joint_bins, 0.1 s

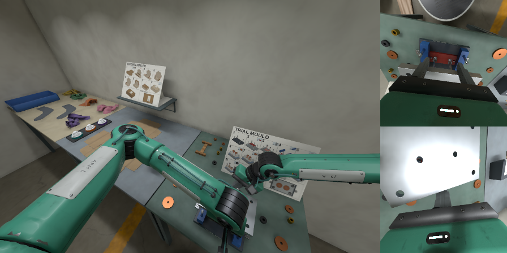R joints 98 62 -122 130 -98 43 -85, 435 -195 162, 9 42 -90, 46 78 42, 0. L joints 83 -3 -103 120 69 -84 95, 304 -121 161, 13 -6 -99, 50 87 1, 71. Torso joints 712. Base. Camera 143 -4 718, 81 -1 -59, -1 -100 0

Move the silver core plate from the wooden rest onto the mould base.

128 128 128 128 128 128 128 0 128 128 128 128 128 128 128 162 128 128 128 128
